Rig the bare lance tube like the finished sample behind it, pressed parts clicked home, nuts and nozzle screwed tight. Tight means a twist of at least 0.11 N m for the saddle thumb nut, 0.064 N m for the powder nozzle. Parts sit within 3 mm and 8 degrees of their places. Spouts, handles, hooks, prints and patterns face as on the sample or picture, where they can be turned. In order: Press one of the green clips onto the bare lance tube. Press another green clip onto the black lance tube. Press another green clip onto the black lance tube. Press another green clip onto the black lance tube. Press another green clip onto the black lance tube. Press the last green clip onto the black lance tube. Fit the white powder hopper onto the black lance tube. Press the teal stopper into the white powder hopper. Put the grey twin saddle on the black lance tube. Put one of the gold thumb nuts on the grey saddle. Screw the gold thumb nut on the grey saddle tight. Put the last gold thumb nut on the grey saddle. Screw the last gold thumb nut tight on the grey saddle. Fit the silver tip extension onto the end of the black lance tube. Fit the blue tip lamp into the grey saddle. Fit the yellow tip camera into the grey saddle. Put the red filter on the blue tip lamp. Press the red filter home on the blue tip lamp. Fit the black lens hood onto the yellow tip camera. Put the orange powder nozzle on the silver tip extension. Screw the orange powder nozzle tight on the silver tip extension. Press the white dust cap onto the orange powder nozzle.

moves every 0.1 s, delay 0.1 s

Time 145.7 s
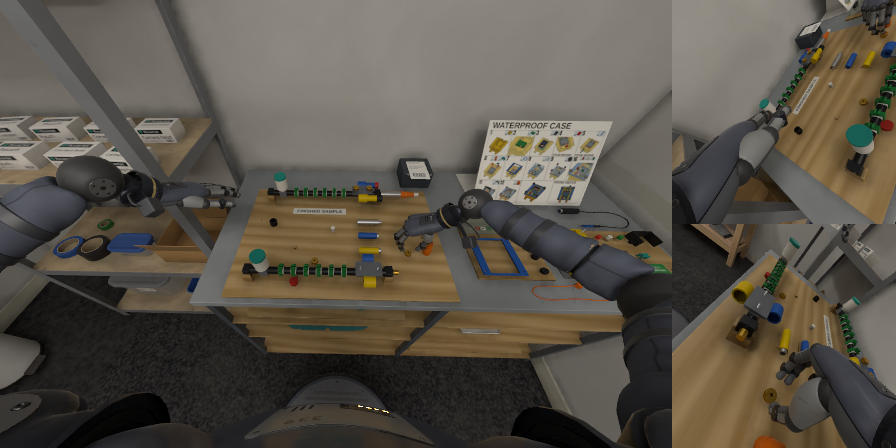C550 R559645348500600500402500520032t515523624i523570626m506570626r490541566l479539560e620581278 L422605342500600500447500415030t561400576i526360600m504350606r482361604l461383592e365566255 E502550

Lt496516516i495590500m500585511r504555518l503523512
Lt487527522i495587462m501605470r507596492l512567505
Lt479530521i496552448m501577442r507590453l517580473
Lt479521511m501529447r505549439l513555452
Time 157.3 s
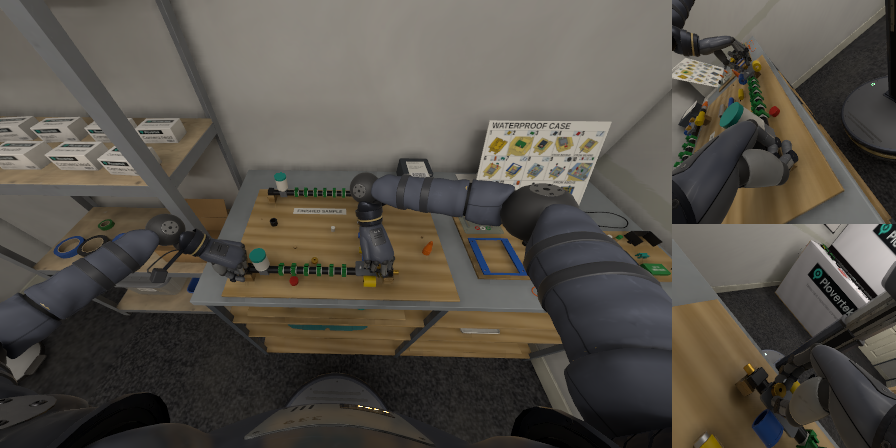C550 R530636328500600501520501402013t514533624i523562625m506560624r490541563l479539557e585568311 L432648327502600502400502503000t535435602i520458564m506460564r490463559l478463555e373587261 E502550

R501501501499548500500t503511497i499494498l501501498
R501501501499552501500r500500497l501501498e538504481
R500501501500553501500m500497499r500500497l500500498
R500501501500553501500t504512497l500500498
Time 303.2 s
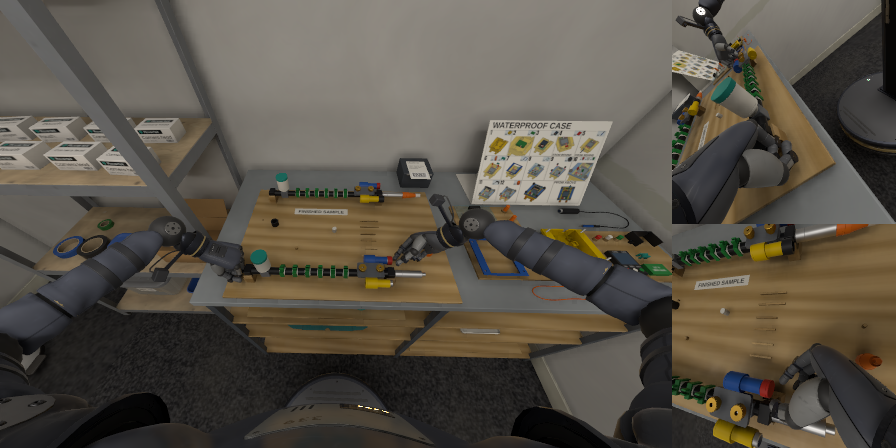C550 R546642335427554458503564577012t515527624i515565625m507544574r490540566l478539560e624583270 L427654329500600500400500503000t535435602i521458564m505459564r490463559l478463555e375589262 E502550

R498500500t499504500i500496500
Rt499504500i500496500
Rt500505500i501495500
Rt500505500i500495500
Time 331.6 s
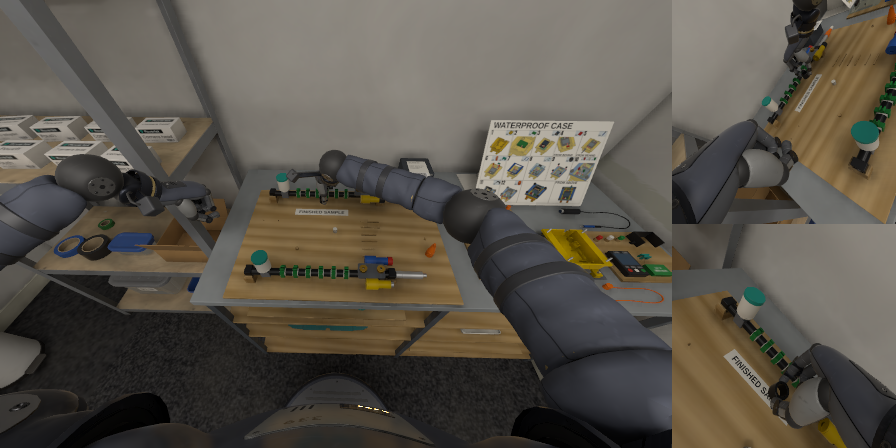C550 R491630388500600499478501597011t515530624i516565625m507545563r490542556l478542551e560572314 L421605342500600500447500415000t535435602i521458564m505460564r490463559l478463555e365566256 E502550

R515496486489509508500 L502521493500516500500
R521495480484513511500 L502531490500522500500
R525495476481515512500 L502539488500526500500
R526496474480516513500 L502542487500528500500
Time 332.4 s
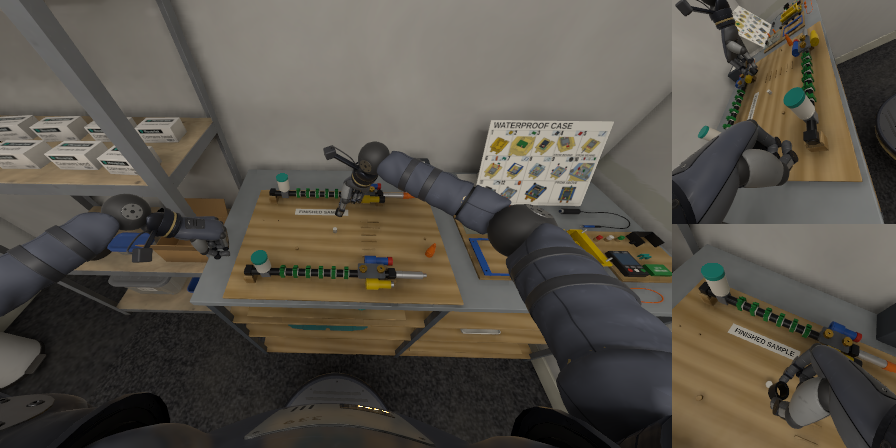C550 R508626367460584463510545589011t515530624i516565625m507545563r490542556l478542551e586578307 L423636333500600500405500469000t535435602i521458564m505460564r490463559l478463555e369579257 E502550

R528501469480517513500 L504539489500524500500
R528502468480517513500 L505531492501518500500
R528503468480518512500 L507520496501511501500
R528504468480518512500 L508512498500505501500
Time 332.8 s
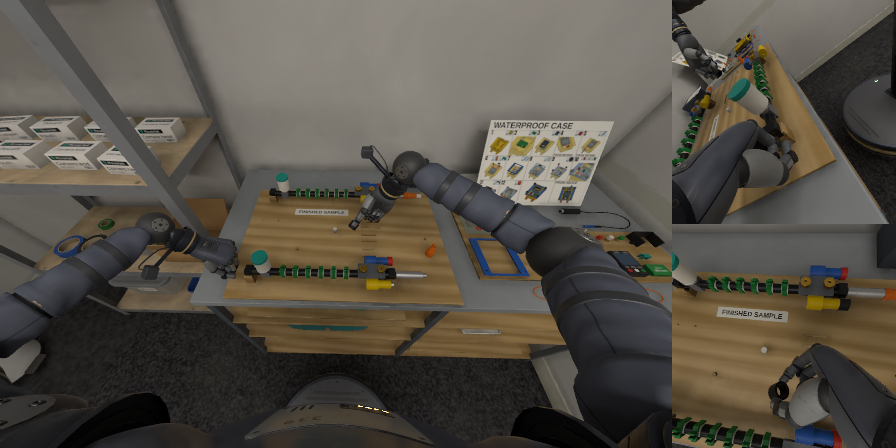C550 R517626355438564456519567571011t515530624i516565625m507545563r490542556l478542551e598582299 L424650329501600500400501499000t535435602i521458564m505460564r490463559l478463555e373586260 E502550

R528504467480518512500 L508505499
R528504467480518512500 L505502500
R527505467481518511500
R526506467481518511500 L501500500
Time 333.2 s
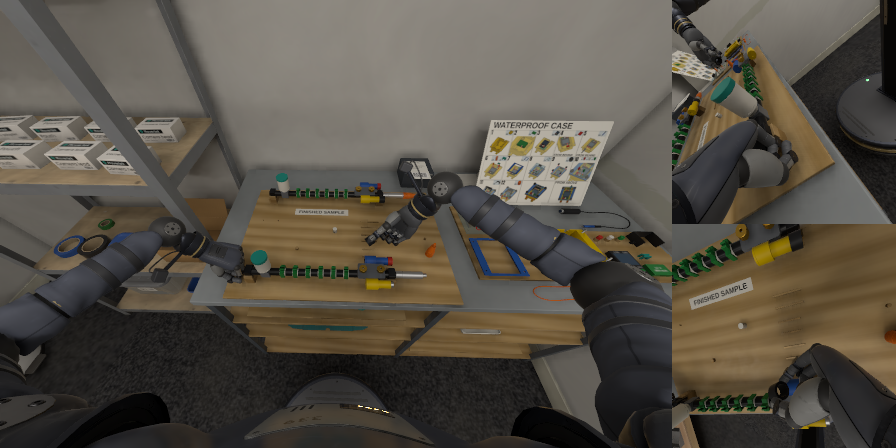C550 R528626341416539461521588543011t515530624i516565625m507545563r490542556l478542551e613586284 L427654328500600500400500504000t535435602i521458564m505460564r490463559l478463555e374589262 E502550

R525506467481518511500
R525507467481518511500 Lm501499500
R525508468481518510500e524489460
R523510470481518510500e521486463
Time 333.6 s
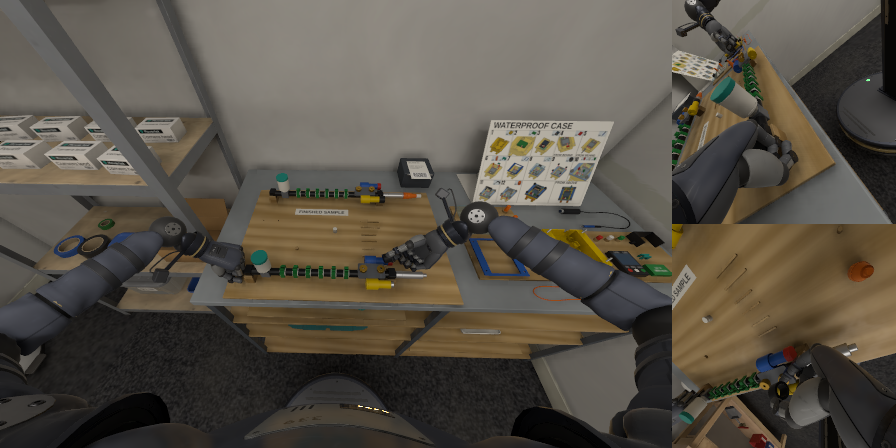C550 R539628327403515479513599511011t515530624i516565625m507545563r490542556l478542551e625586266 L427654328500600500400500503000t535435602i521458564m505460564r490463559l478463555e374589262 E502550

R519514475484516508500
R514518480488512506500
R508523488493507504500
R504526495496503502500
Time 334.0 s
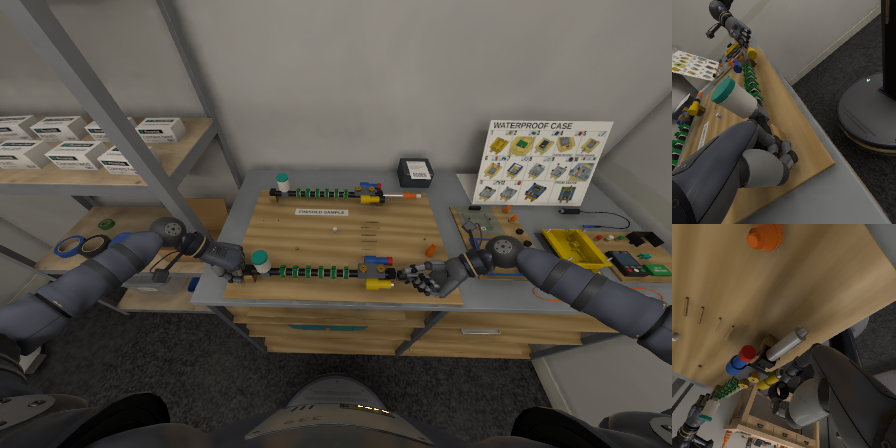C550 R547633317400501501500599486011t515530624i516565625m507545563r490542556l478542551e632581253 L427654328500600500400500503000t535435602i521458564m506460563r490463559l478463555e374589262 E502550

R501522499
R500514500 Lm499500501
R500507500
R500502500
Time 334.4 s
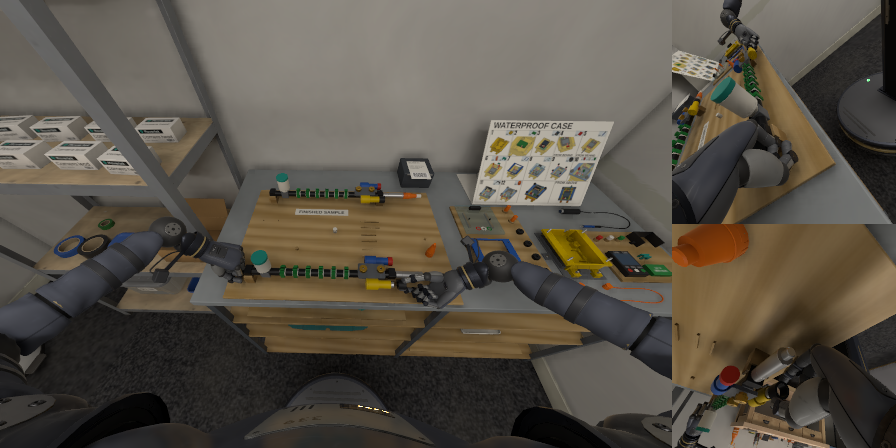C550 R548642315400499504498598482011t515530624i516565625m507545563r490542556l478542551e630585252 L427654328500600500400500503000t535435602i521458564m506460563r490463559l478463555e374589262 E502550

hold
hold
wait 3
R500499501
Lm500499501
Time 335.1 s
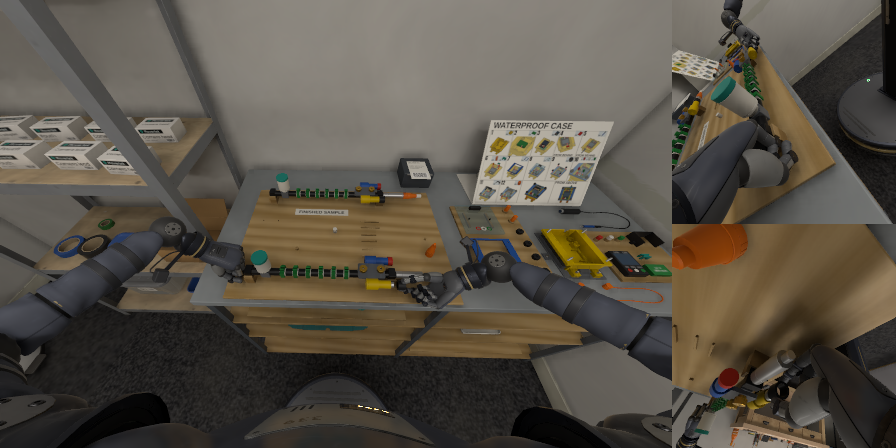C550 R548643316400499504498598482011t515530624i516565625m507545563r490542556l478542551e630585252 L427654328500600500400500503000t535435602i521458564m505460564r490463559l478463555e375589262 E502550

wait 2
R499500499 Lm501500501
R498500499
R495500500500499500500
R492500501
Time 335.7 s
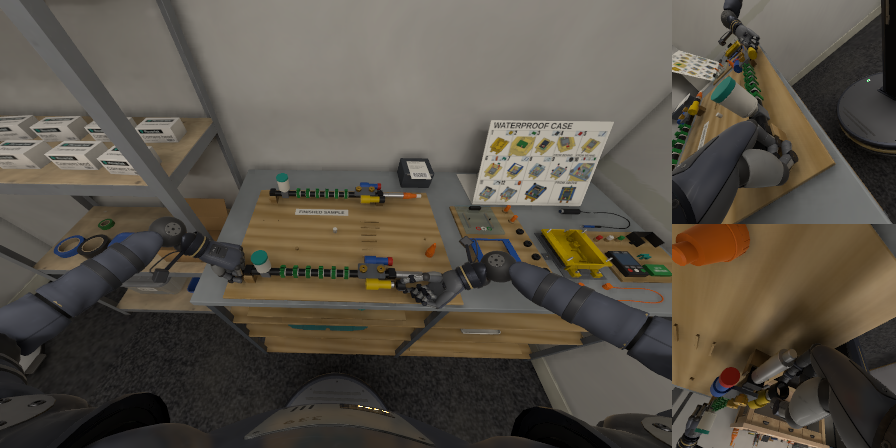C550 R547643316400499504498598482011t515530624i516565625m507545563r490542556l478542551e630586252 L427654328500600500400500503000t535435602i521458564m506460564r490463559l478463555e375589262 E502550

R493500501500499500500
R495500500
hold
R499500499 Lm499500501
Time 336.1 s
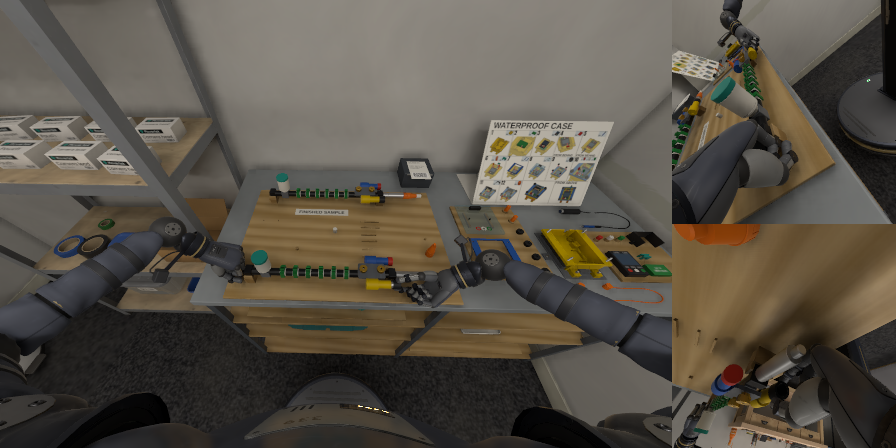C550 R544643316400499502499598482011t515530624i516565625m507545563r490542556l478542551e629587254 L427654328500600500400500503000t535435602i521458564m506460564r490463559l478463555e375589262 E502550

hold
hold
R499499500t502515496i502483495m500500501r500501500 Lm500499500
R498498501500499500500t504531488i505468486m500499502r500500501l500499501
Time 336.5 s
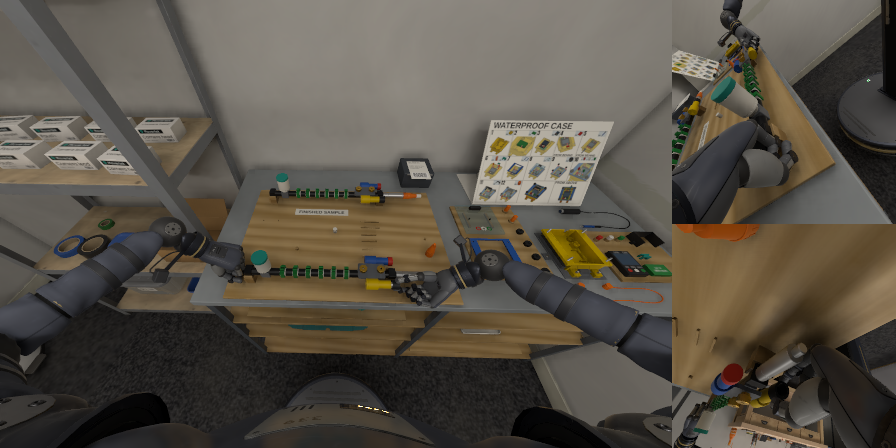C550 R544643316400499502499598482011t515530624i516565625m507545563r490542556l478542551e629587254 L427654328500600500400500503000t535435602i521458564m505460564r490463559l478463555e375589262 E502550

R498498501t507546474i510455472
R498497501t507548471i511453468m500500501
R496496500i510452468m500501499r500501499l500501499 L502500499
R493497500t506545473i512450468 L504500499
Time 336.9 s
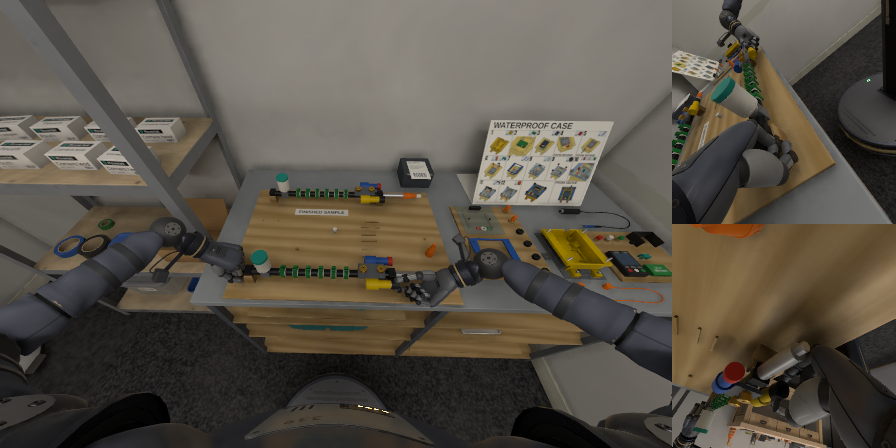C550 R543642316400499501499598482007t517535623i515568625m507544564r490542557l478541552e629587254 L427654328500600500400500503000t535435602i521458564m505460564r490463559l478463555e374589262 E502550

R490498500t505540476i512447467 L505500499
R487499500i513445466m500500499 L506500500
R485499500 L508500500
R484499500t506541473i512447470 L509500499
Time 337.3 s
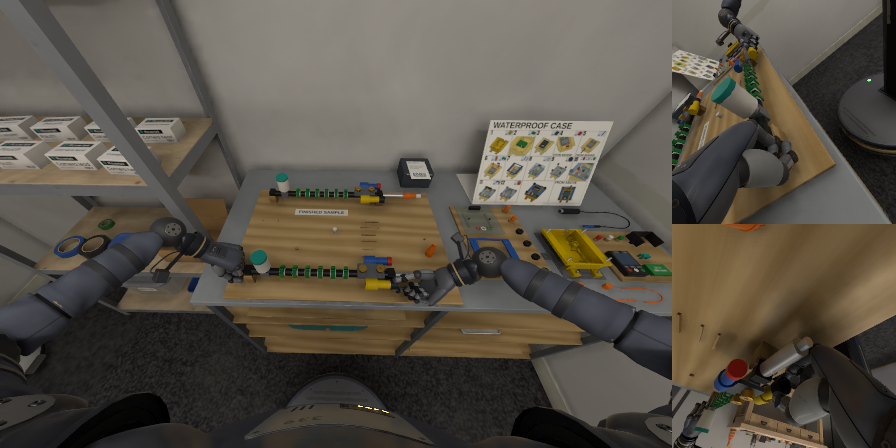C550 R542641316400500501500598482006t517537622i514570624m507545563r490543556l478542551e628587255 L427654328500600500400500503000t535435602i521458564m505461561r490463559l478463555e374589262 E502550

R483500500 L509500499m500498505
R485500500
R487500499 L509500499m500497506
hold
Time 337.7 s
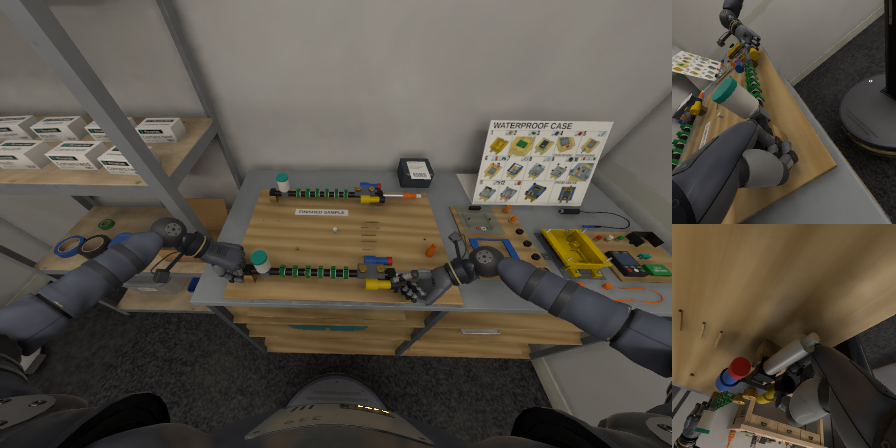C550 R540641317400501502500598483005t515539621i514572624m507545563r490543556l478542551e628588256 L428654329501600500400501502000t535435602i521458563m506462561r490463559l478463555e375590262 E502550

R492501499 L507500499m500496506
R497501498 L504500499m500496507
R501501498 L502500499
R503501499 L500500499
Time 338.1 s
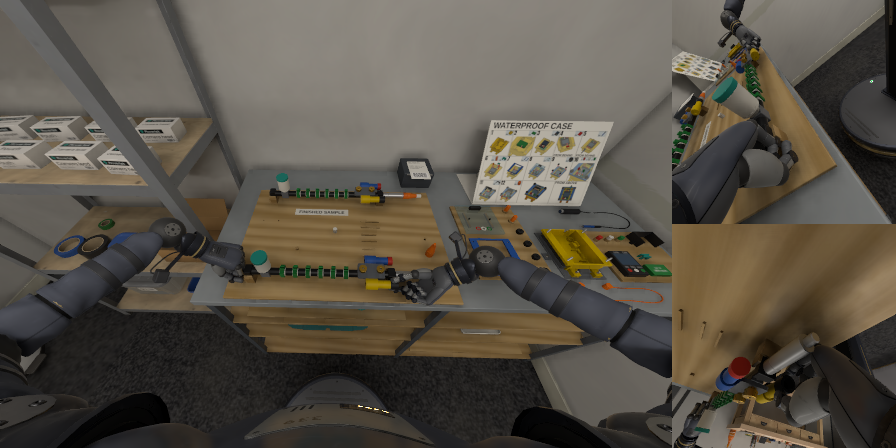C550 R541641317400500501500598483005t516539621i514572624m507545563r490543556l478542551e628587255 L428654328502600500400502502000t535435602i521458564m506460563r490463559l478463555e375589262 E502550

R502501499 L500499499
hold
Lm499498502
Lm499499501
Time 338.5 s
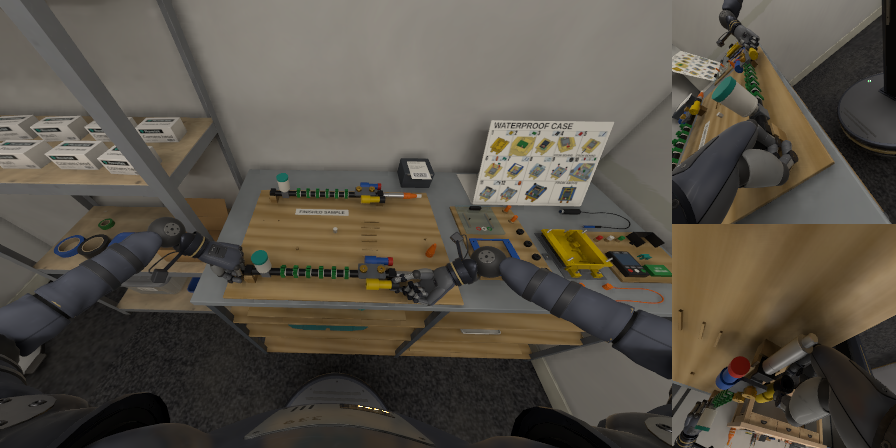C550 R541641316400499501499598483005t516539621i514572624m507545563r490543556l478542551e629587255 L427654328501600500400501503000t535435602i521458564m506458566r490463559l478463555e375589261 E502550

R502502499t505537477i511447472
R501505498t503531483i509452479m500500499r499501499l500500499 Lm500501500
R500508498t502525488i507459485m500501498r499501498
R500508498t501518493i505467491l500501498 Lm501500499
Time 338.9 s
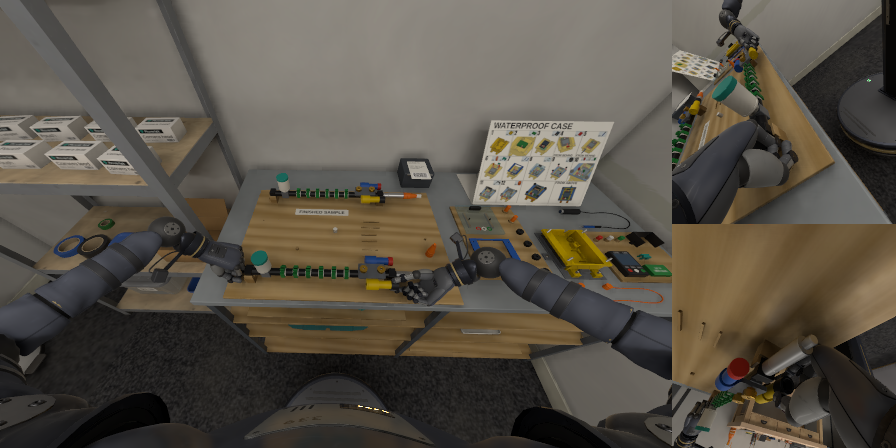C550 R541641316400499501499599483006t516537622i515570624m507545562r490543556l478542551e628588255 L427654328500600500400500503000t535435602i521458564m505459566r490463559l478463555e375589262 E502550

Rt501514495i503479495
R499502499t501510497i502489497l501500500
R500501499t501509498i502491498m500499501
R502501499t500507498i501493498r500500501l501499501 Lm500500501
R503501499t500507499i501494499m500499502r500499501l501499502
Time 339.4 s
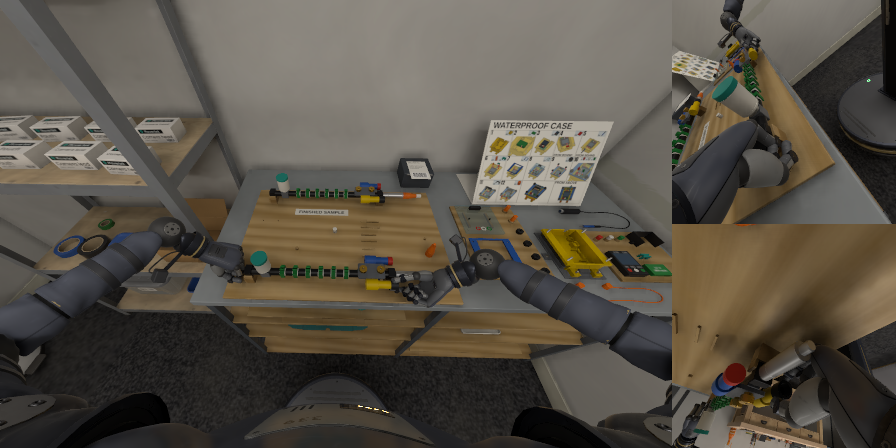C550 R541643316400499501499598483011t516530624i515565625m507546561r489544554l478542549e628588255 L427654328500600500400500503000t535435602i521458564m506459565r490463559l478463555e374589262 E502550

R503501499t500506499i500495499m500499502r500499502 Lm500501500
Rm500499503r500499502l501499502
R503501500t500506498i500496499m500499503r500499503l501499502
Rt500506498m500500503l501499502 Lm499500500
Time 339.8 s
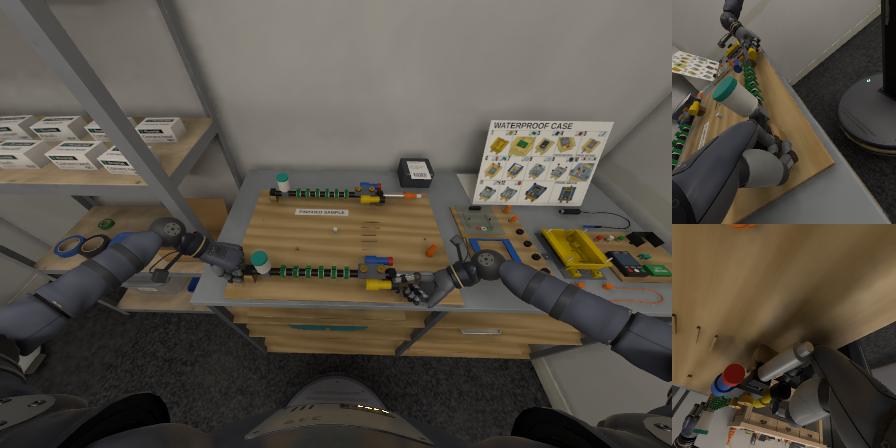C550 R542643316400499501499598482011t516529625i515565626m507544564r490543557l478541552e628588254 L427654328500600500400500503000t535435602i521458564m506460564r490463559l478463555e375589262 E502550

Rm500500503r500499502l500500502
Rt500505499l500500502
Rt500504499i501498499l500500501
Rt500501500i500499500m500500499l501500500
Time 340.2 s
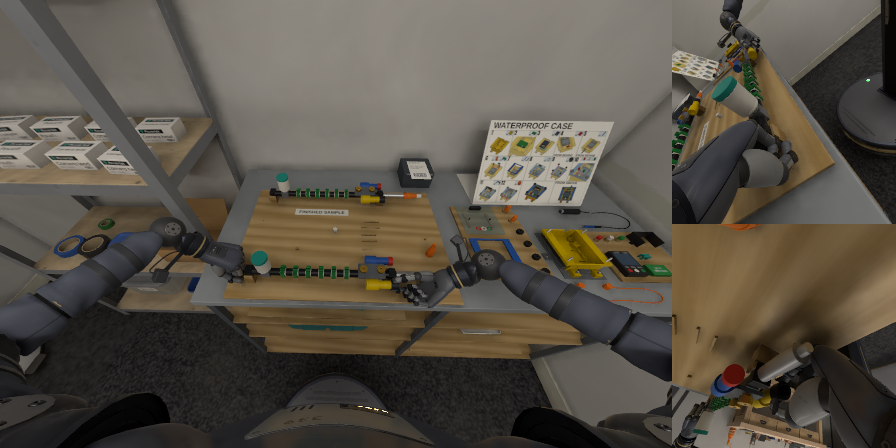C550 R542643316400499501499598482012t516528624i515565625m507544567r490542560l478540554e628588254 L427654328500600500400500503000t535435602i521458564m505460564r490463559l478463555e375589262 E502550

R504500500t500499500i500501500r500500499l500500499 Lm500500499
R508500500t500498500i500502500 Lm501500499
R512500499t500497500i500504500l500500499
R518499499t500496500i500505500
R523497500t500494500i500506500m500500504r500500502l501500502
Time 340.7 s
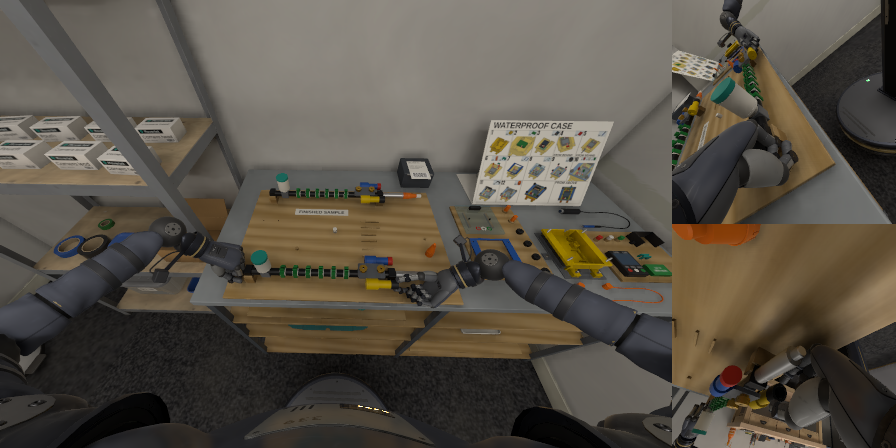C550 R546643315400499501499598482016t516525625i515568625m507544566r490541559l478540553e629586253 L427654328500600500400500503000t535435602i521458564m506460563r490463559l478463555e374589262 E502550

R522490501t500496500m500500506r500499504l500500503 Lm500499501
R517483500m499500506r500499504
R509476501503497499500m499500504r500500503l500500503
R504475503506494498500m500500503r500500502
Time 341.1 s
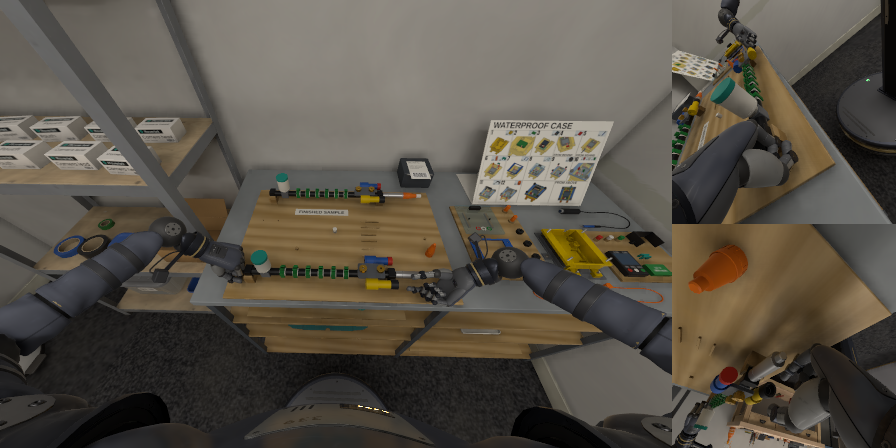C550 R554638316400499501499599483023t516521625i515573625m506544572r490541562l478540556e632581250 L427654328500600500400500503000t535435602i521458564m506460563r490463559l478463555e374589262 E502550

R504480507510488495500m500500502r500500502
R505487510514483493500r500500502l501500501
R505492512516480492500r500500502
R505494512517479491500l500500501
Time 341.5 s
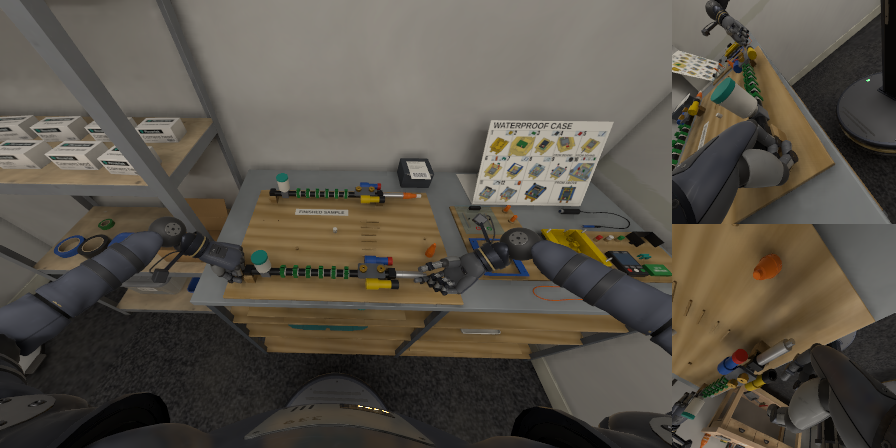C550 R556630318402509482509600501023t516521625i515573625m506543574r490541565l478540558e631580255 L427654328500600500400500503000t535435602i521458564m506459564r490463559l478463555e374589262 E502550

R504495512517479491500l500499501
R505496511517479491500e495497518 Lm499500501
R505496511517479490500
R505496511517480490500l501500501
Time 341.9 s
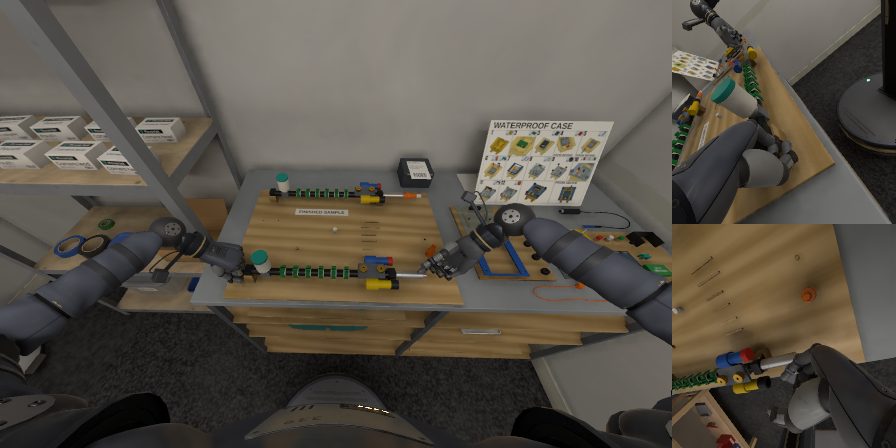C550 R559629322413527459517595526023t516520625i515573625m506543574r490541566l478539559e630580261 L427654328500600500400500503000t535435602i521458564m506459564r490463559l478463555e374589262 E502550

R504497511517480490500
R504497511517479489500
R504497510517479489500
R504497510516480489500 Lm501500500
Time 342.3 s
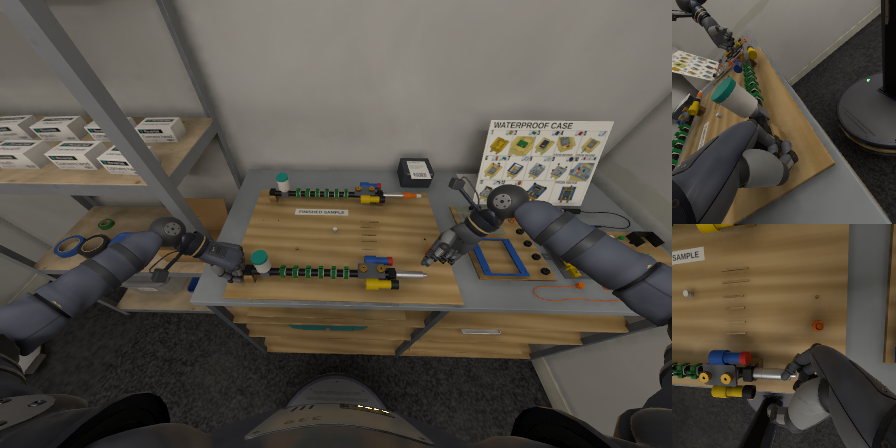C550 R561629326434552445518581555023t516520625i515573625m506543574r490541566l479539560e627579267 L427653328500600500400500503000t535435602i521458564m505460564r490463559l478463555e374589262 E502550

R504498509516480489500
R504498509517480489500
R504499509517480488500
R504499508516480488500
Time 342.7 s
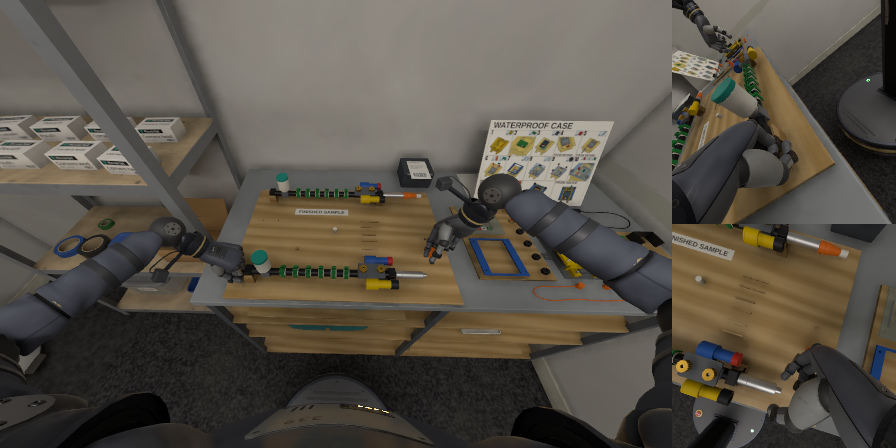C550 R565629331466577446508560580023t516520625i515573625m506543574r490541566l479539560e626577271 L427653328500600500400500503000t535435602i521458564m506460564r490463559l478463555e374589262 E502550

R503500508516480488500
R503500508517480487500
R504500507517481487500
R504501507516481487500
